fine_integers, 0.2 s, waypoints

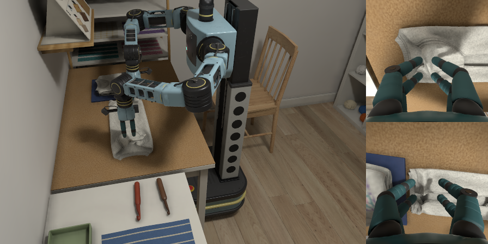R 392 -27 839, 2 0 -100, -14 99 0, 43, tips 19 -30 131, 19 30 131, -19 29 131, -19 -30 131. L 443 283 854, 0 0 -100, 1 -100 0, 16, tips 19 16 131, 19 -16 131, -19 -16 131, -19 16 131. Base. Camera 432 1284 1640, -17 -78 -60, -98 21 0
39247,-2733,83912,-2234,31088,-15,4305,1855,-2973,13092,1857,2952,13137,-1857,2946,13114,-1857,-2981,13091,44258,28257,85410,31383,99,-2,1603,1881,1632,13111,1857,-1592,13114,-1857,-1640,13082,-1857,1641,13085,0,0,0

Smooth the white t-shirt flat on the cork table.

39249,-2720,83922,-2235,30958,-43,4214,1855,-2953,13095,1857,2986,13140,-1857,2980,13117,-1857,-3036,13095,43394,32680,83101,31427,117,-577,1388,1881,1540,13034,1857,-1459,13038,-1857,-1541,13006,-1857,1543,13009,-17,-73,-1
